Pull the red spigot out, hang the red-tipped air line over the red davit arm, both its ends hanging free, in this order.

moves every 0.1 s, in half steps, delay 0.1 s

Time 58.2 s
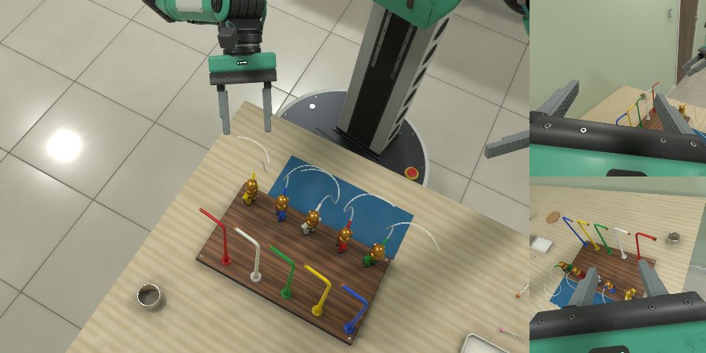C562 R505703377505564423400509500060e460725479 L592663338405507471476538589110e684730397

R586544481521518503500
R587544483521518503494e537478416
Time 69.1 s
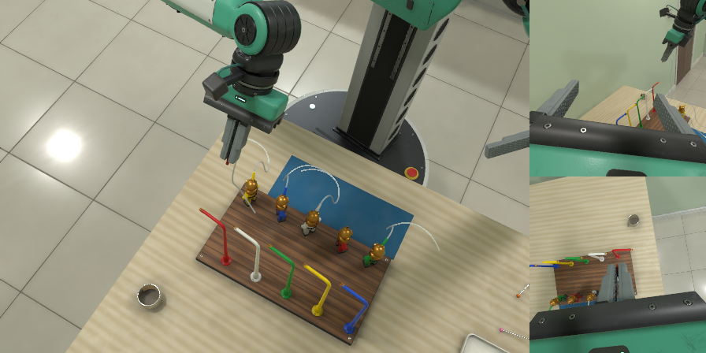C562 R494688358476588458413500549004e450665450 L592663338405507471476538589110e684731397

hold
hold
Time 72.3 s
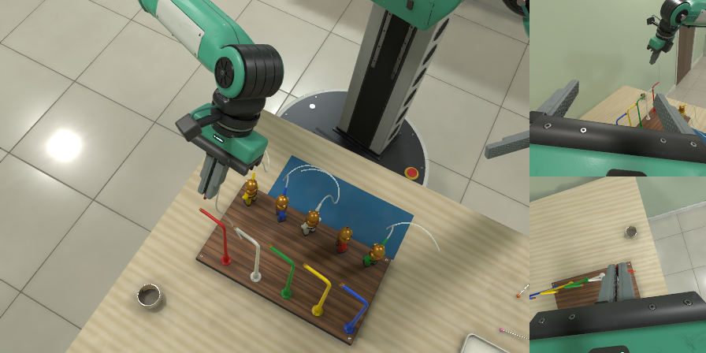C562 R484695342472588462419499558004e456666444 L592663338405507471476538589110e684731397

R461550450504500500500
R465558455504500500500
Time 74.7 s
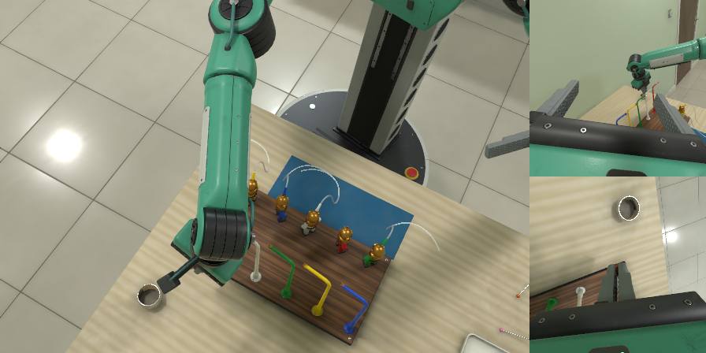C562 R479742332476596511422474556004e499677419 L592663338405507471476538589110e684731397

hold
R501498506500500500540
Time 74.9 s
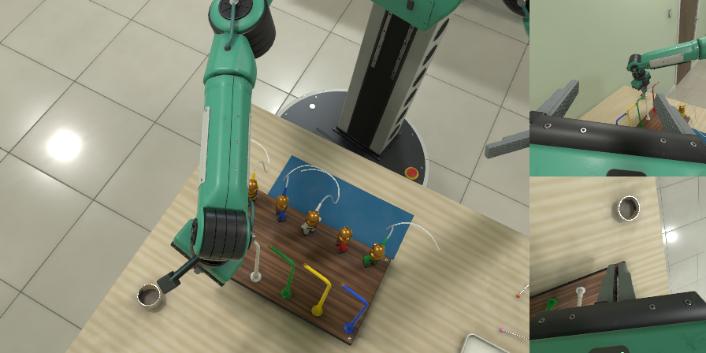C562 R479742332476596511422474556004e499677419 L592663338405507471476538589110e684731397

R501498506500500500540
R501496506500500500540
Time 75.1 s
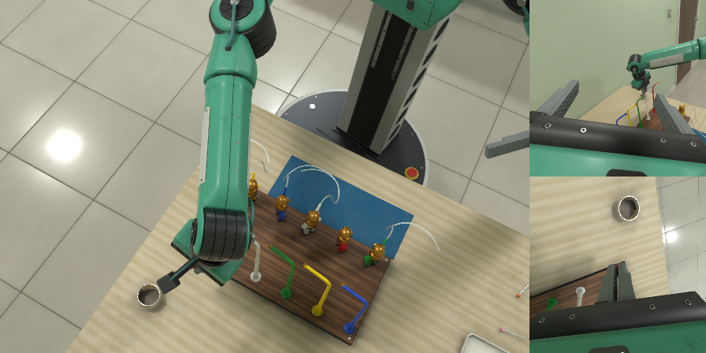C562 R479743332476596511422474556025e499677419 L592663338405507471476538589110e684731397

R501496506500500500520
hold
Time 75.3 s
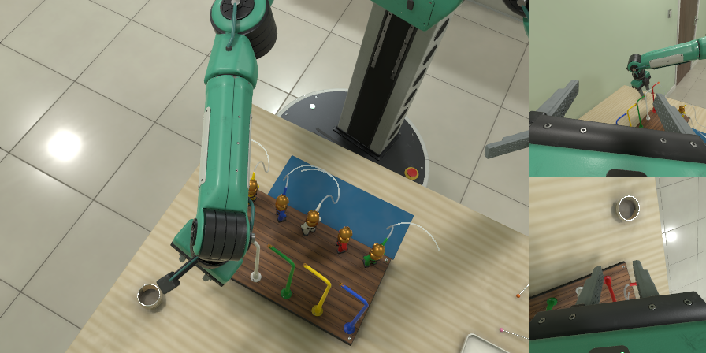C562 R479742332476596511422474556045e500677419 L592663338405507471476538589110e684731397

hold
R501496506
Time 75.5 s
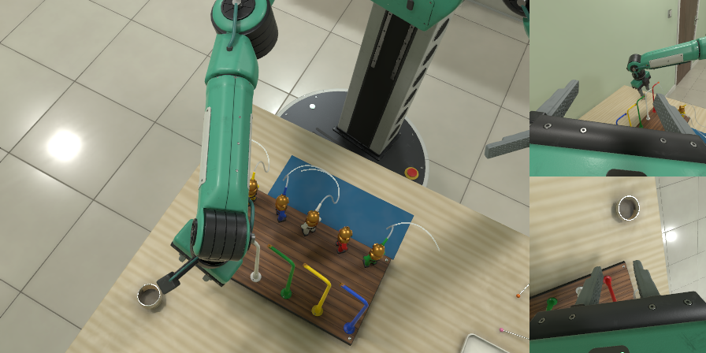C562 R479742332476596511422474556045e500677419 L592663338405507471476538589110e684731397

R500484500496500500500
R501466493491498500500
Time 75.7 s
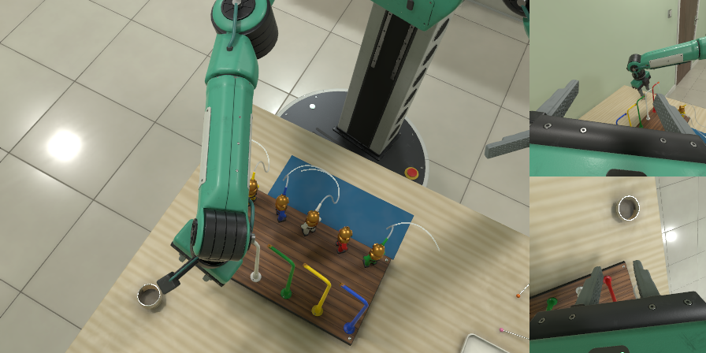C562 R479741332476597510422475557045e499676419 L592663338405507471476538589110e684731397

R502444490485498501500
R503426492483498501515
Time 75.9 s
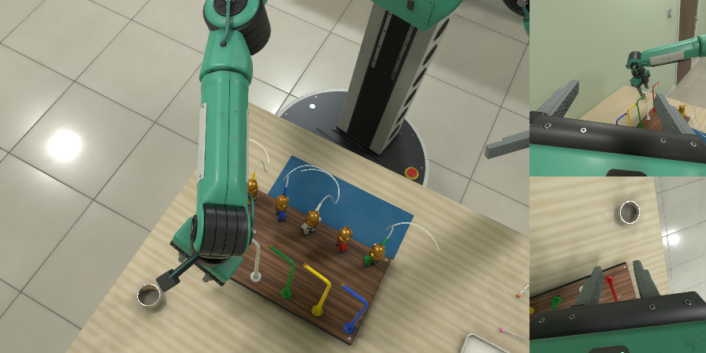C562 R480736330475597505421477557045e493675421 L592663338405507471476538589110e684731397

R500418500479498501500
R502418508474498501531
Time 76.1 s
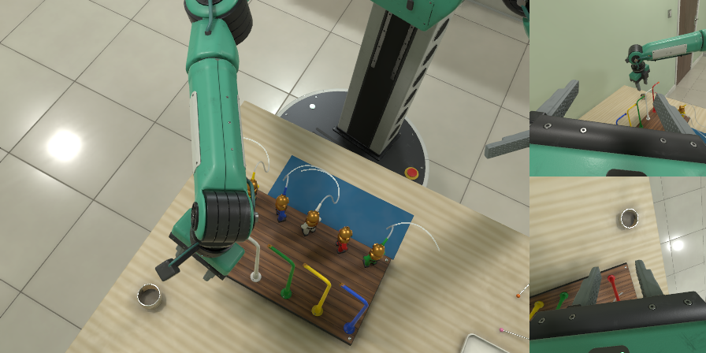C562 R480727329474597497421481558060e484672424 L592663338405507471476538589110e684731397

R501414520470496501500e408492553
R502412528468496502522
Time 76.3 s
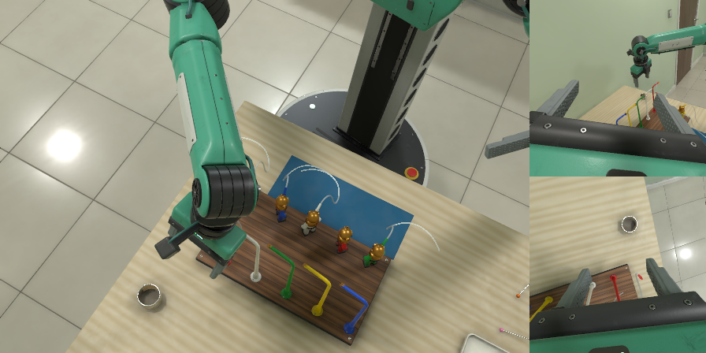C562 R480718331474595486420487559082e474671430 L592663338405507471476538589110e684731397

R500410533468496502500
R500414533470496501508
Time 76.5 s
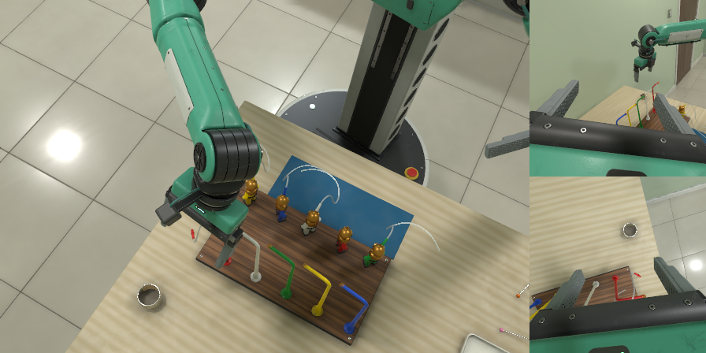C562 R480708334473592473419493559103e465669436 L592663338405507471476538589110e684731397

R501434526478498500500
R501456517487498500500
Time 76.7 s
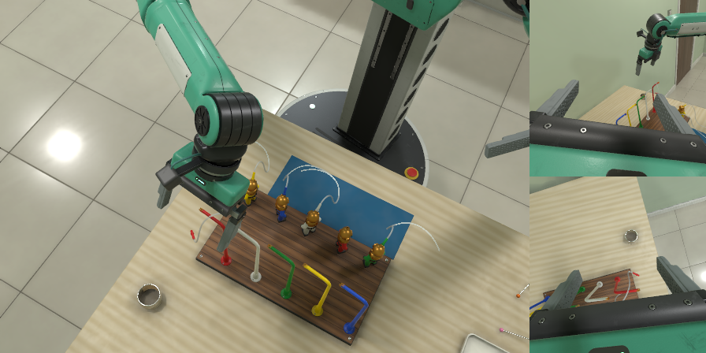C562 R480700337473589464419499559110e459668441 L592662338405507471476538589110e684731397

R500480509494498501500
hold
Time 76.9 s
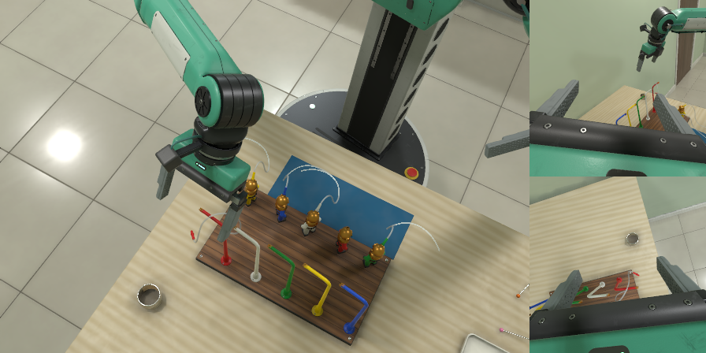C562 R480698338473588462418500558110e458667442 L592663338405507471476538589110e684731397

R499498503
hold
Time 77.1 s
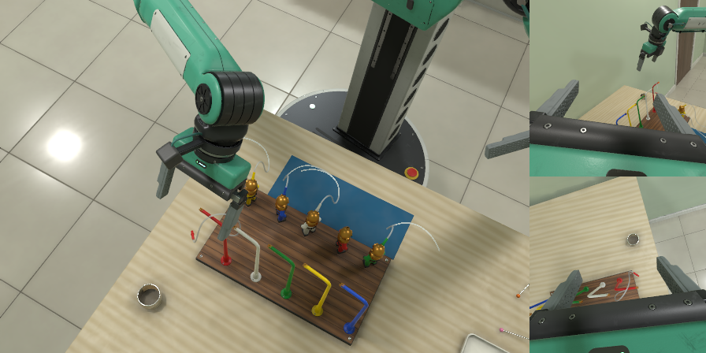C562 R480698337473588462418500558110e458667442 L592663338405507471476538589110e684731397

hold
hold
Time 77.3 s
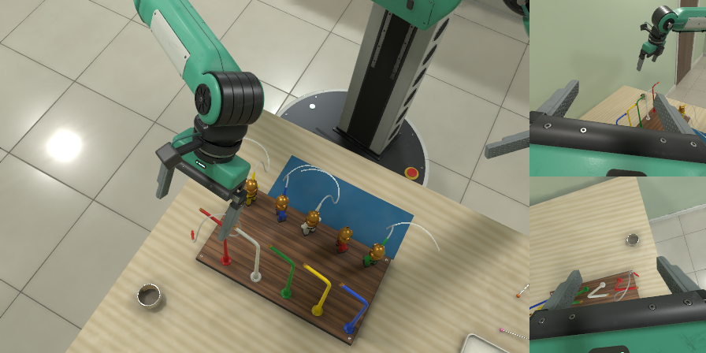C562 R480698338473588462418500558110e458667442 L592663338405507471476538589110e684731397

hold
hold
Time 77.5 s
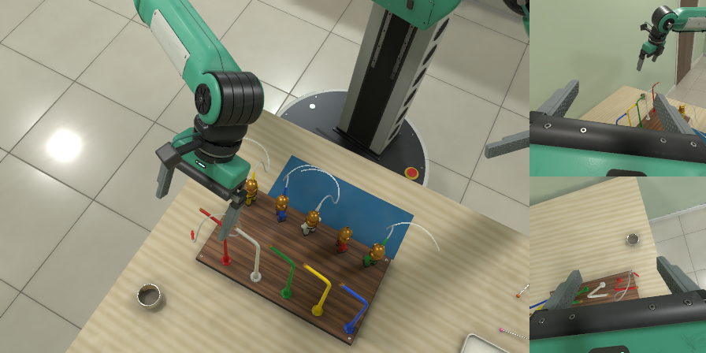C562 R480698338473588462418500558110e458667442 L592663338405507471476538589110e684731397

hold
R500498504
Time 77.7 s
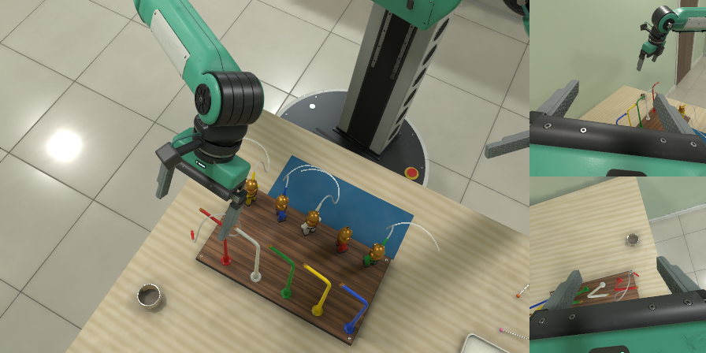C562 R480698338473588462418500558110e458667442 L592663338405507471476538589110e684731397

hold
hold
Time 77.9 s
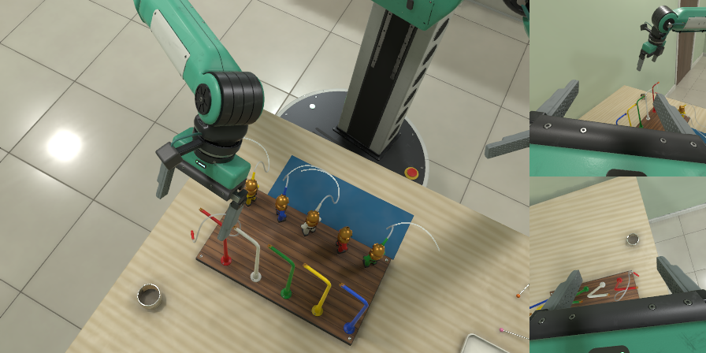C562 R480698338473588462418500558110e458667442 L592663338405507471476538589110e684731397

hold
hold
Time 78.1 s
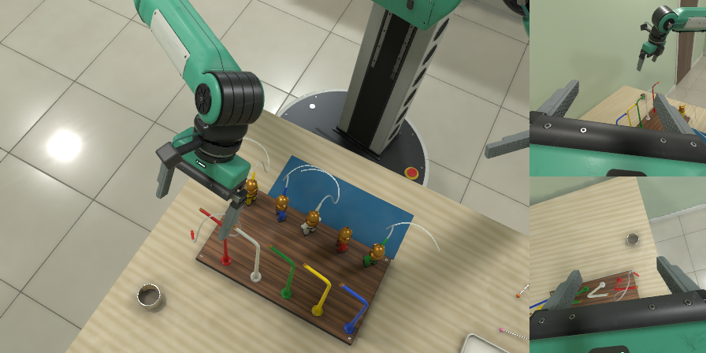C562 R480698338473588462418500558110e458667442 L592663338405507471476538589110e684731397

hold
hold
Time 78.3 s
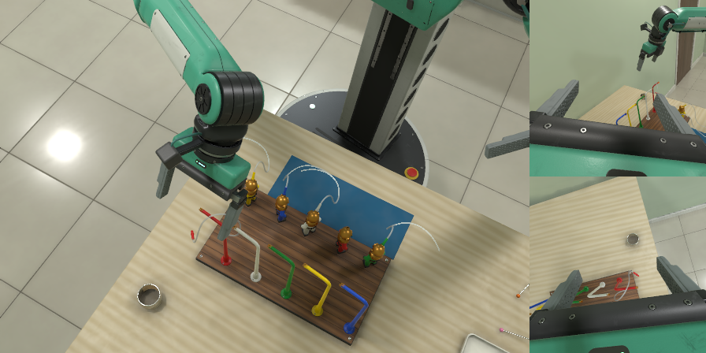C562 R480698338473588462418500558110e458667442 L592663338405507471476538589110e684731397

hold
hold
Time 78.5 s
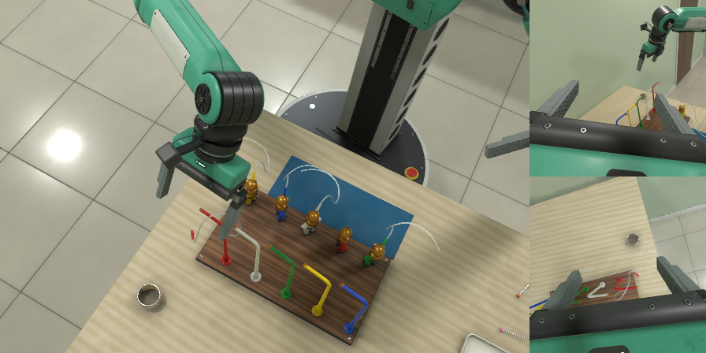C562 R480698338473588462418500558110e458667442 L592663338405507471476538589110e684731397

done
